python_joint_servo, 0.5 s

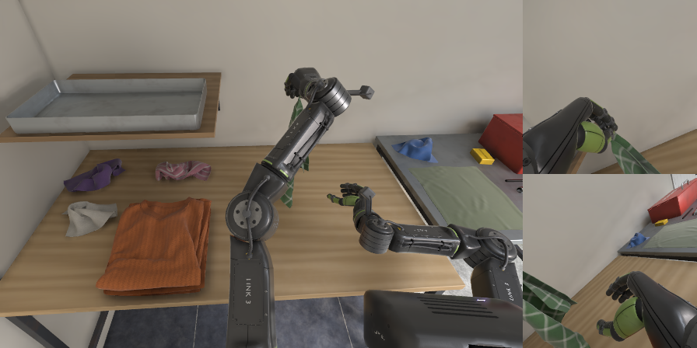R joints 89 31 -79 121 21 -97 158, 556 -58 183, 76 53 -38, 57 -82 0, 45, tips 15 17 125, 21 77 126, 4 77 126, -13 78 122, -28 80 109. L joints 122 2 -76 43 45 -72 48, 691 58 436, 61 9 -79, -78 -11 -62, 0, tips 16 -51 119, 23 -55 125, 4 -57 126, -13 -51 122, -28 -53 109. Torso joints 237. Base. Camera -47 225 777, 76 -6 -65, -6 -100 1
right.servo_j([1.555, 0.544, -1.379, 2.109, 0.374, -1.688, 2.765])
right.gripper.move(0.045)
right.move_thumb(0.015, 0.017, 0.125)
right.move_index(0.021, 0.077, 0.126)
right.move_middle(0.004, 0.077, 0.126)
right.move_ring(-0.013, 0.078, 0.122)
right.move_little(-0.028, 0.080, 0.109)
left.servo_j([2.122, 0.043, -1.325, 0.748, 0.783, -1.253, 0.832])
left.gripper.move(0.000)
left.move_thumb(0.016, -0.051, 0.119)
left.move_index(0.023, -0.055, 0.125)
left.move_middle(0.004, -0.057, 0.126)
left.move_ring(-0.013, -0.051, 0.122)
left.move_little(-0.028, -0.053, 0.109)
torso.move(0.237)
base.move(0.000, 0.000, 0.000)

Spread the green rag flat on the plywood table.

right.servo_j([1.507, 0.400, -1.339, 1.898, 0.229, -1.723, 2.768])
right.gripper.move(0.034)
right.move_thumb(0.015, 0.024, 0.124)
right.move_index(0.021, 0.071, 0.126)
right.move_middle(0.004, 0.072, 0.125)
right.move_ring(-0.013, 0.072, 0.122)
right.move_little(-0.028, 0.074, 0.109)
left.servo_j([2.123, 0.041, -1.324, 0.744, 0.783, -1.252, 0.830])
left.move_thumb(0.018, -0.067, 0.111)
left.move_index(0.020, -0.040, 0.118)
left.move_middle(0.005, -0.048, 0.122)
